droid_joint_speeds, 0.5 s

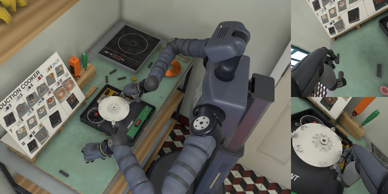R joints 48 34 -81 120 15 -96 91, 450 -95 883, 2 -1 -100, 98 -21 2, 3, tips 18 33 106, 18 58 108, 7 44 65, -10 42 57, -22 41 52. L joints 58 73 -73 122 43 -63 62, 491 311 963, 0 0 -100, -100 -7 0, 14, tips 18 -26 107, 17 -67 108, 6 -44 74, -10 -40 66, -21 -39 59. Torso joints 755. Base. Camera 209 910 2253, 9 -61 -79, -96 -25 8

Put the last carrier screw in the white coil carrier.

[0.04, -0.03, 0.06, -0.01, 0.06, -0.07, -0.01, 0.95, -0.002, 0.002, 0.000, 0.000, 0.003, 0.000, -0.002, -0.002, 0.016, 0.000, -0.001, 0.009, 0.000, -0.003, 0.014, 0.00, 0.00, 0.00, 0.00, 0.00, 0.00, 0.00, 0.85, 0.000, 0.000, 0.000, 0.000, 0.000, 0.000, 0.000, 0.000, 0.000, 0.000, 0.000, 0.000, 0.000, 0.000, 0.000, 0.000, 0.000, 0.000, 0.000]
